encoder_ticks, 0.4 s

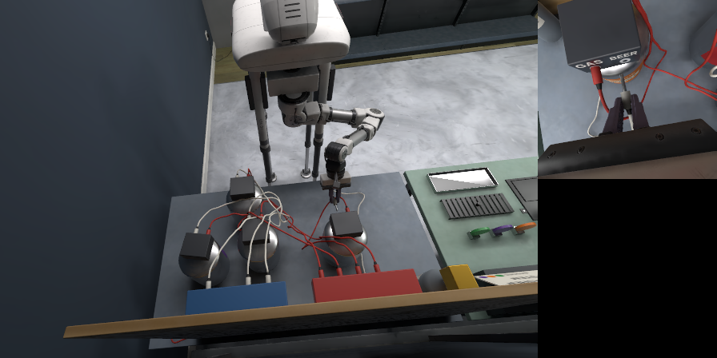R joints -91 76 76 141 -74 -93 -46, 607 121 964, 40 0 -91, 2 -100 0, 15. Torso joints 646. Base. Camera 1078 -105 1910, -54 -3 -84, 8 99 -9
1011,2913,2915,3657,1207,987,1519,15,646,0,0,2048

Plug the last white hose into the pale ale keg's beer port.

1045,2921,2911,3640,1200,978,1501,0,646,0,0,2048
